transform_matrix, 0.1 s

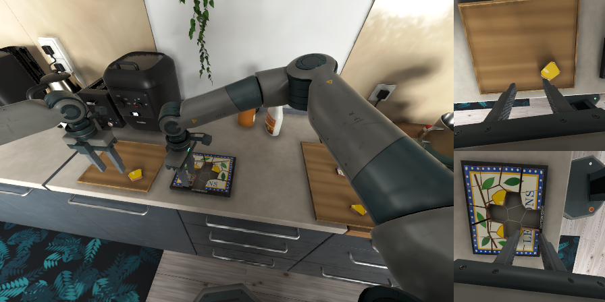R 526 93 49, 0 0 -100, -94 34 0, 46. L 578 369 72, 0 0 -100, -18 -98 0, 63. Base. Head -6 46. Camera 136 -6 583, 69 -7 -72, -10 -99 0
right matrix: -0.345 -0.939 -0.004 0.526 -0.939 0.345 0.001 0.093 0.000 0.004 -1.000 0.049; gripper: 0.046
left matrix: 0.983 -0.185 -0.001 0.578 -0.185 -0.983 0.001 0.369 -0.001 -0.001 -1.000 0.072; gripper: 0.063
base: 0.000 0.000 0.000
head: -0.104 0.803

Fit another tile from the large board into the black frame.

right matrix: -0.344 -0.939 -0.004 0.526 -0.939 0.344 0.000 0.091 0.001 0.004 -1.000 0.049; gripper: 0.036
left matrix: 0.983 -0.184 -0.001 0.578 -0.184 -0.983 0.002 0.370 -0.002 -0.001 -1.000 0.072
head: -0.101 0.803
